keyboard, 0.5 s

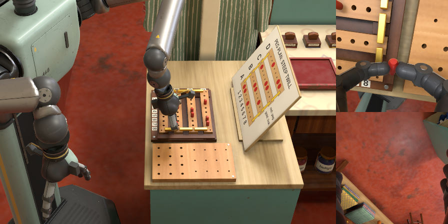R -255 1018 812, 0 100 0, 44 0 90, 126, tips 0 -75 145, 23 74 147, 0 74 147, -23 74 147. L 40 1229 1293, 25 96 9, 7 7 -99, 6, tips 0 14 129, 23 -95 136, 0 -10 131, -23 -95 135. Base. Camera 1300, 1 67 74, 100 -1 0

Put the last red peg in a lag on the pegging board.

L> d2 w19 i1 q15 l8 x4
